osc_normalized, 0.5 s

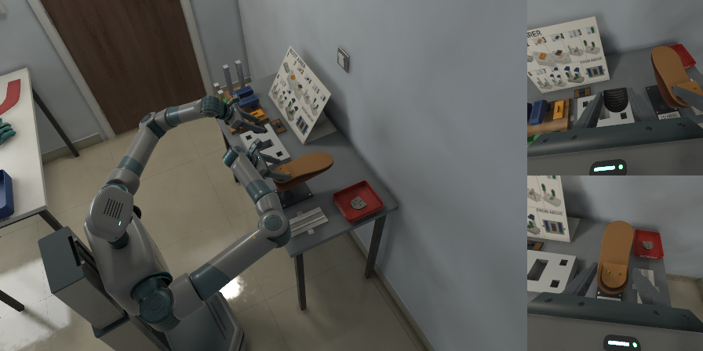R 710 113 210, 69 -8 -72, -12 -99 -1, 82. L 734 333 270, 68 -13 -72, -18 -98 0, 57. Base. Camera 228 -854 1586, 23 57 -79, 86 -50 -10

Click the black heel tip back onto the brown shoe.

[-0.051, -0.040, 0.237, 0.000, 0.000, 0.000, -0.28, 0.000, -0.011, -0.004, 0.000, 0.000, 0.000, 0.27, 0.000, 0.000, 0.000]
